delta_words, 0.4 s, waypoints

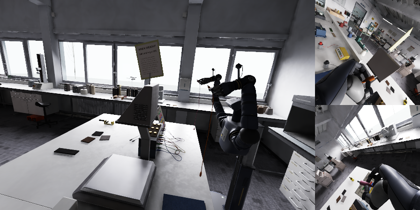R 475 89 1539, -89 38 -26, -24 10 96, 2, tips 18 34 106, 19 57 108, 7 44 64, -10 43 57, -22 41 52. L 325 89 810, -72 38 59, 60 -10 80, 2, tips 18 -34 107, 19 -56 108, 7 -45 63, -10 -43 56, -22 -42 51. Base. Camera 761, 2 25 97, 100 -7 0

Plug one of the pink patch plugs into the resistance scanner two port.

R right 0 close 2t501504498i500496497m500500500r500500499l500500500 L left 4 down 2 near 1 cw 1 close 2t501496498i501505497m500500500r500500500l500500500 B500500500
